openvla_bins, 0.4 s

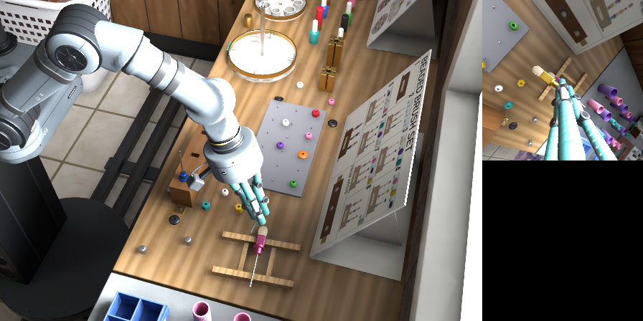R 37 109 1212, 31 72 62, 89 0 -45, 12. Base. Camera 1122, -2 -62 -78

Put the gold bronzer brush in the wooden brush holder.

98 85 136 70 118 141 0 128 128 128
